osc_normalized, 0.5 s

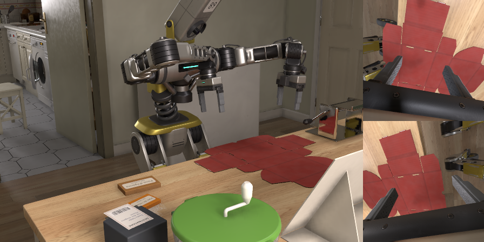R 241 8 943, 21 0 -98, -98 0 -21, 110. L 370 283 942, 0 -10 -99, 100 -1 0, 82. Base. Camera 1569 -971 1397, -81 51 -29, 54 84 -3

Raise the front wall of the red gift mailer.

[-0.059, 0.287, -0.280, -0.001, -0.117, -0.001, -0.84, 0.009, -0.152, -0.332, 0.061, -0.002, -0.001, -0.44, 0.000, 0.000, 0.000]
